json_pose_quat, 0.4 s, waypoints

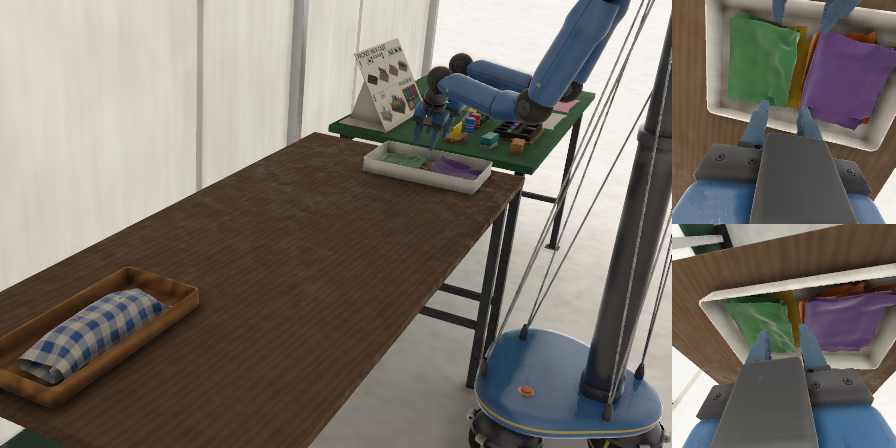R 533 -155 914, 19 14 -97, -98 3 -19, 42. L 536 -33 916, 18 -28 -94, -98 1 -19, 42. Base. Camera -76 2245 1632, 33 -86 -40, -92 -39 7
{"right": {"position": [0.533, -0.155, 0.914], "rotation": [0.117, -0.698, 0.707, -0.017], "gripper": 0.042}, "left": {"position": [0.536, -0.033, 0.916], "rotation": [0.032, 0.683, -0.712, 0.163], "gripper": 0.042}, "base": [0.000, 0.000, 0.000]}

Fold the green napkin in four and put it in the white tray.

{"right": {"position": [0.516, -0.166, 0.952], "rotation": [0.108, -0.700, 0.704, -0.048], "gripper": 0.054}, "left": {"position": [0.517, -0.016, 0.953], "rotation": [-0.010, 0.699, -0.702, 0.140], "gripper": 0.054}}
